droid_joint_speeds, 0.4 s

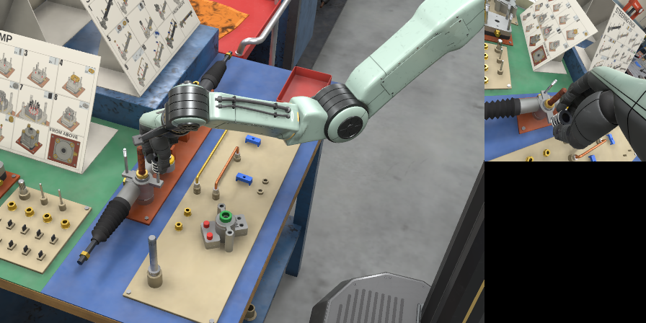R joints -37 42 71 -38 -105 72, 677 302 1090, 0 0 -100, 67 -74 0, 21, tips 20 34 148, 31 74 150, 8 75 150, -14 52 67. Torso joints 786. Camera 277 1249 2034, 16 -72 -68, -96 -26 5

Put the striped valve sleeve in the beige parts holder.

[-0.26, -0.33, 0.28, 0.04, 0.13, -0.06, 0.95, 0.000, 0.000, 0.000, 0.000, 0.000, 0.000, 0.000, 0.000, 0.000, 0.000, 0.000, 0.000, 0.000]
